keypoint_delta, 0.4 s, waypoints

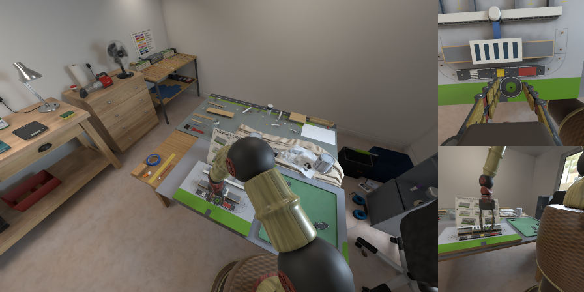R -8 930 408, 1 100 1, 89 0 -45, 56. Base. Camera 1048, 0 73 68, 100 0 0

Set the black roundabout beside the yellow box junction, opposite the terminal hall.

R460544494507500495491501504 B500500500
